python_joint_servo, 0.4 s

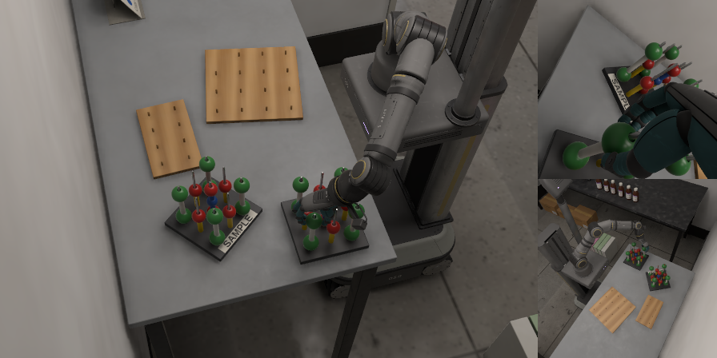R joints -72 41 -21 74 -24 64 92, 410 387 141, -3 0 -100, 91 -42 -3, 32, tips 12 16 105, 18 61 105, 3 61 105. Torso joints 575. Base. Camera 718 1083 1484, -15 -52 -84, -96 27 1
arm.servo_j([-1.260, 0.715, -0.362, 1.298, -0.418, 1.110, 1.598])
arm.gripper.move(0.032)
arm.move_thumb(0.012, 0.016, 0.105)
arm.move_index(0.018, 0.061, 0.105)
arm.move_middle(0.003, 0.061, 0.105)
torso.move(0.575)
base.move(0.000, 0.000, 0.000)

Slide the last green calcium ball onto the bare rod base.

arm.servo_j([-1.286, 0.537, -0.386, 1.431, -0.454, 1.140, 1.568])
arm.gripper.move(0.039)
arm.move_thumb(0.012, 0.012, 0.105)
arm.move_index(0.018, 0.065, 0.105)
arm.move_middle(0.003, 0.066, 0.105)
